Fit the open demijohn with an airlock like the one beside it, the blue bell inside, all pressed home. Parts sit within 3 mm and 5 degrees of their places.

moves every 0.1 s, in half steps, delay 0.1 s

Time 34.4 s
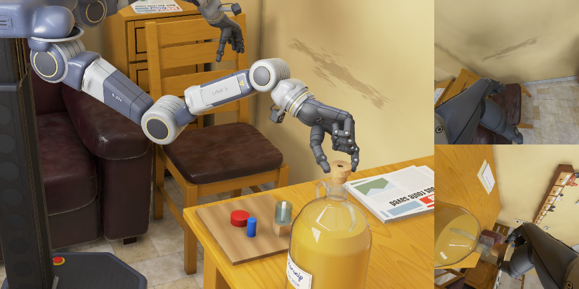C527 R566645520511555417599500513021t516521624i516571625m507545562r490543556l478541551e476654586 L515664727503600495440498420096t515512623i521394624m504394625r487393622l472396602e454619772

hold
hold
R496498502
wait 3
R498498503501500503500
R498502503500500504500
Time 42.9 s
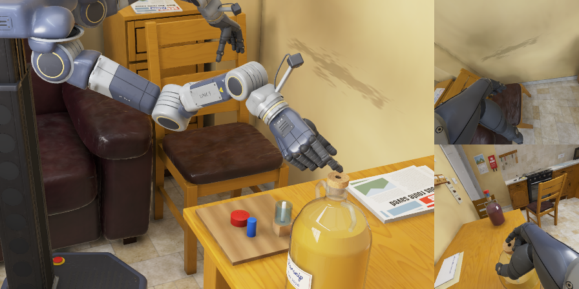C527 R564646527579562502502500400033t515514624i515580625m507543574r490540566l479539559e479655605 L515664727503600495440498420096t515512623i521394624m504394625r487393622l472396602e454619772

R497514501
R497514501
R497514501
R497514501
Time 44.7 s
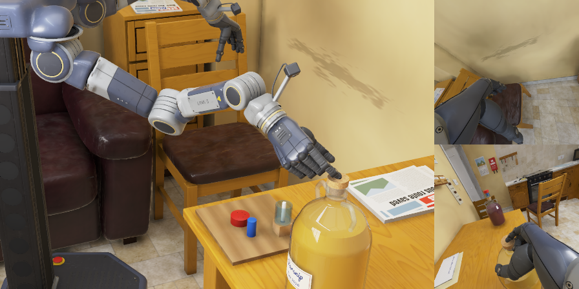C527 R564650528579561501502498400035t515511624i515580625m507543574r490540566l479539559e478659606 L515664727503600495440498420096t515512623i521394624m504394625r487393622l472396602e454619772

R491476506i497507500
R484476521503498499500
R477486543501496498500i501498500
R471500560500496500500i503496500
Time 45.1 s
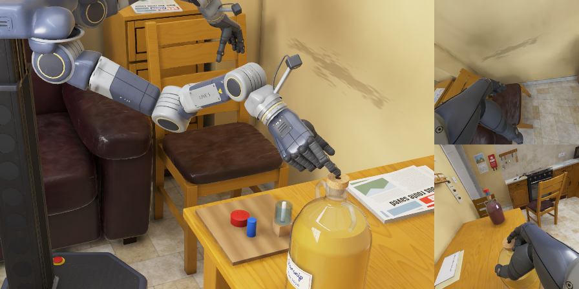C527 R563646530579562503503501400039t515511624i512587625m507543574r490540566l479539559e479657607 L515664726503600495440498420096t515512623i521394624m504394625r487393622l472396602e454619772

R466518575500494500500
R461532582500492500500
R460546581500492500500
R462558578501490498500
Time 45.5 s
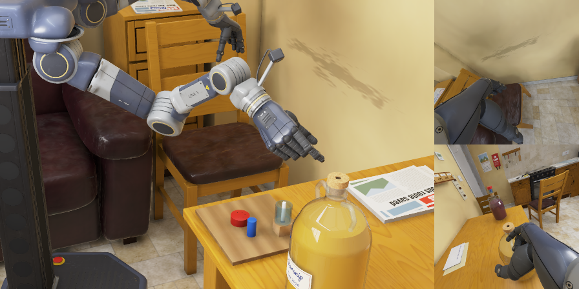C527 R556649546579561506507500400038t515510624i515584625m507543574r490540566l479539559e474666618 L515664727503600495440498420096t515512623i521394624m504394625r487393622l472396602e454619772

R463568572501490498500
R466576564500490500500
R469580559500490500500
R471586553501490498500
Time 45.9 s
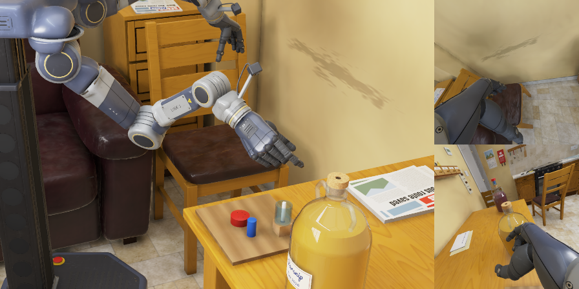C527 R548664562579561512514500401038t515510624i515584625m507543574r490540566l479539559e459681627 L515663727503600495440498420096t515512623i521394624m504394625r487393622l472396602e454619772

R475586546501490498500
R477584540500492500500
R481578533500494500500
R487568525500496500500
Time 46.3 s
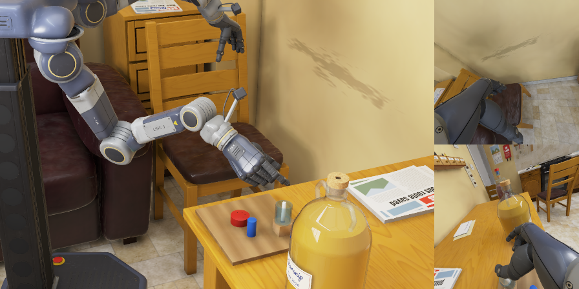C527 R543683574578560517521500402038t515510624i515584625m507543574r490540566l479539559e440694627 L515663727503600495440498420096t515512623i521394624m504394625r487393622l472396602e454619772

R491556518502496501500
R496544514
R499530509
R500518504
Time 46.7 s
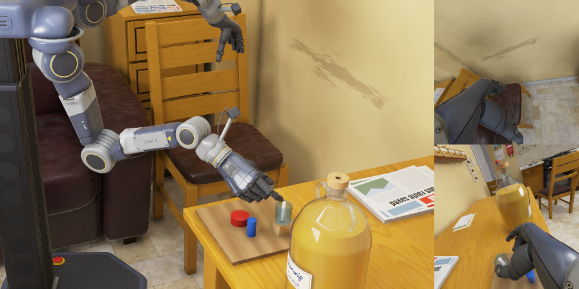C527 R541696578578560519524501403038t515510624i515584625m507543574r490540566l479539559e429698625 L515664727503600495440498420096t515512623i521394624m504394625r487393622l472396602e454619772

R499506502
R500502500
hold
R498498499
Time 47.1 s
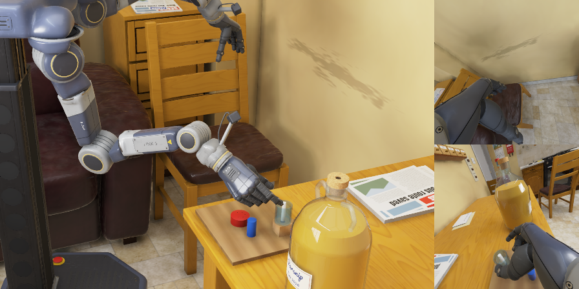C527 R541699579577560519524501403038t515510624i515584625m507543574r490540566l479539559e428698625 L515664727503600495440498420096t515512623i521394624m504394625r487393622l472396602e454619772

hold
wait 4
R499500497
hold
hold
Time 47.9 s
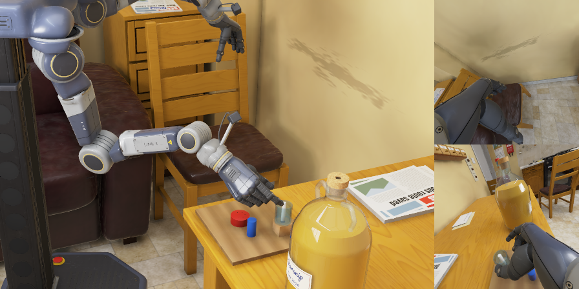C527 R541699579577560519524501403038t515510624i515584625m507543574r490540566l479539559e428698625 L515664727503600495440498420096t515512623i521394624m504394625r487393622l472396602e454619772

hold
R503508499t500502500i500498500e503496507
R509520501t501510499i501489499m500500499r500500499l500500499e505496508
R514530504499500497500t500502500i500497500m500501500r500500501l501500500e504498505
R517534504t501512499i501488499m500500499r500500499l500500499
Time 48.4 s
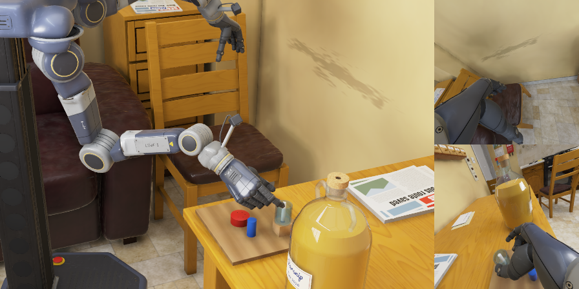C527 R543701579577560519524501403033t515513624i515580625m507543574r490540565l478539559e429698626 L515663727503600495440498420096t515512623i521394624m504394625r487393622l472396602e454619772

R515530503t499497500i499504500m500500501r500500501l500500501
R511522502
R506516502t499493501
R504512500
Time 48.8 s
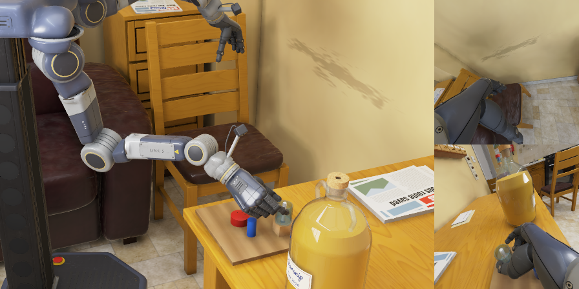C527 R546708580578559519524500403029t515516624i515578625m507543574r490540566l478539559e430697626 L515664727503600495440498420096t515512623i521394624m504394625r487393622l472396602e454619772

Rt500499500
hold
hold
Rt500506500i500495500
Rt500505500
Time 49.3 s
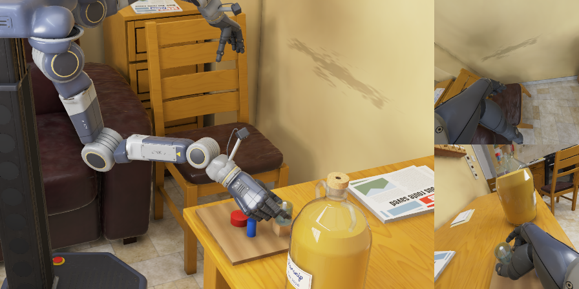C527 R547710580578559519524500403034t515513624i515580625m507543574r490540566l478539560e430697626 L515664727503600495440498420096t515512623i521394624m504394625r487393622l472396602e454619772

Rt500505500i500495500
Rt500504500i500496500
Ri500496500
Rt500504500i500496500
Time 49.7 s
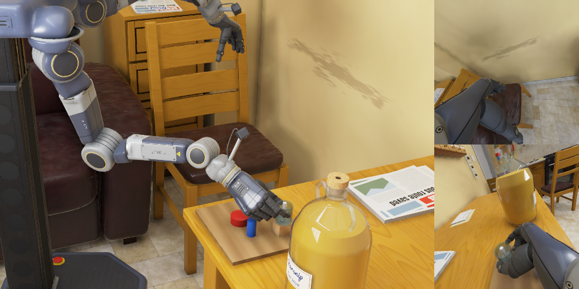C527 R547709580578559519524500403025t515519624i515575625m507543574r490540566l478539560e430697626 L515664727503600495440498420096t515512623i521394624m504394625r487393622l472396602e454619772

Rt500501500i501500500
Rt501508499i501492499m500500499r500500499l501500499
Rt501516497i502484497m500500497r500500497l501500497
Rt502521495i503479495
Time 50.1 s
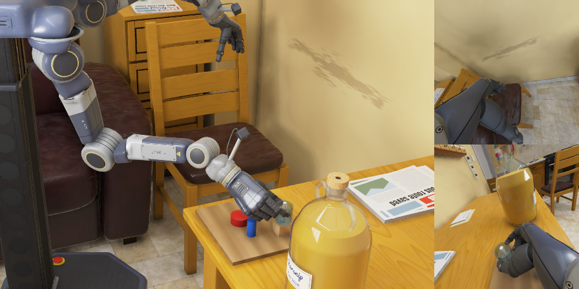C527 R547709580578559519524500403022t515520624i515573625m507543574r490540566l479539559e430697626 L515664727503600495440498420096t515512623i521394624m504394625r487393622l472396602e454619772

R498492499m500500497r500500497l501500497
R498480499t502523494i502479494m500500497r500500497l500500498
R498470499m500500497r500500497l500500498
R498464499m500500497r500500497l500500498
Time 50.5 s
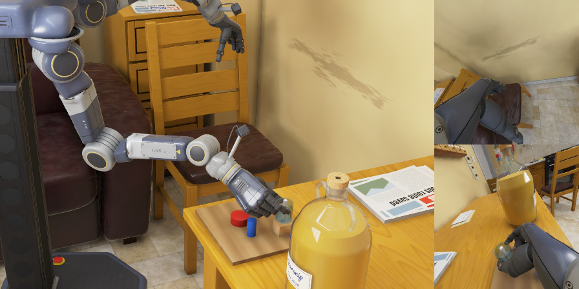C527 R547707580578559519524500403021t515521624i515572625m507543570r490540562l479539556e430697627 L515664727503600495440498420096t515512623i521394624m504394625r487393622l472396602e454619772

R499456497
R501448491t502522495m500500497r500501497l500501498
R500434481500502500500
R501420469m500500497l500501498
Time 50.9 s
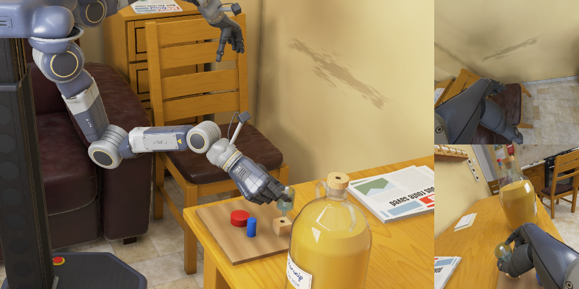C527 R548696579578560519523500403021t515521624i514572625m507544566r491540558l479540553e434696628 L515664727503600495440498420096t515512623i521394624m504394625r487393622l472396602e454619772

R503410462m500501498r499501498
R505404456500502500500
R504404453
R505406448500504500500m500501499r500502499l500501499
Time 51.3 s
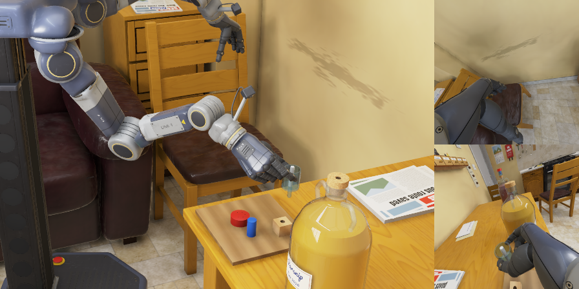C527 R549676570578560518522500402021t515521624i514572625m507544564r490541556l478541552e448689628 L515664727503600495440498420096t515512623i521394624m504394625r487393622l472396602e454619772

R509408446
R510410444500502500500
R510412440498504499500
R513416435
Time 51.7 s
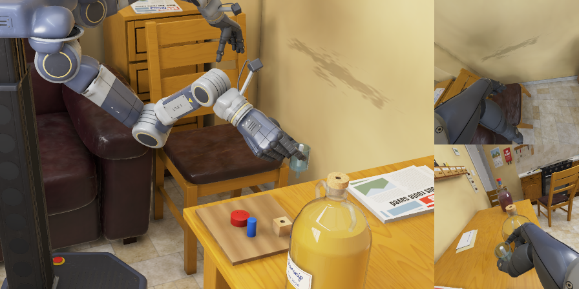C527 R551656558578560516520500402022t515521624i514572625m507545563r490543556l478542551e464677623 L515664727503600495440498420096t515512623i521394624m504394625r487393622l472396602e454619772

R516420432501502498500
R519424426501504498500
R521432423
R523442420
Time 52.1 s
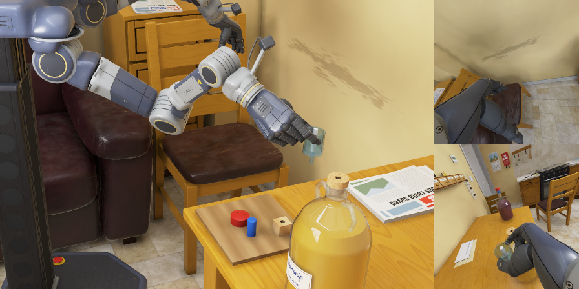C527 R556639542579559514518500402022t515521624i514572625m507545563r490543556l478542551e477662613 L515664727503600495440498420096t515512623i521394624m504394625r487393622l472396602e454619772

R524454423500502500500
R523468431
R521484442499502497500
R519496453
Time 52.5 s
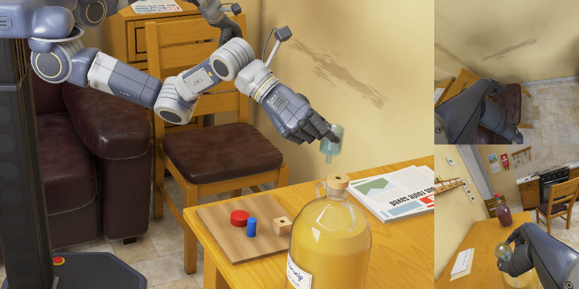C527 R561630525579560514517500401022t515521624i514572625m507545563r490543556l478542551e481647598 L515664726503600495440498420096t515512623i521394624m504394625r487393622l472396602e454619772

R513504468
R506508483
R503506492
R499502497
